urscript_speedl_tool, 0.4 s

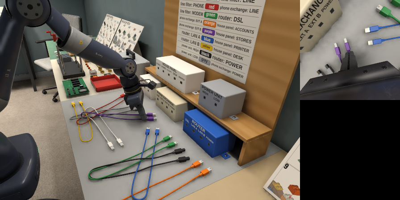R -24 467 717, 30 95 -1, -3 -1 -100, 2. Base. Camera 486, 0 48 88, 100 -1 0

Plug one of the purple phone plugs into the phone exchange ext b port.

speedl(in_tool([0.002, 0.015, 0.004, 0.00, 0.00, 0.00]), a=5)
rq_move(224)
set_base([0.000, 0.000, 0.000])
